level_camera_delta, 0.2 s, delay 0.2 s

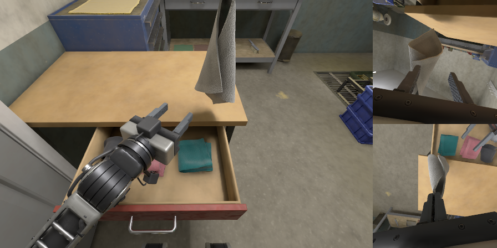R 87 47 388, 3 98 21, -93 10 -35, 3. L -25 283 281, 49 10 87, -87 0 49, 60. Base. Head 0 49. Camera 1228, 0 75 66, 100 0 0

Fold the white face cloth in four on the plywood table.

R491500502504529504497 L497500501500500500500 B500500500 E499501
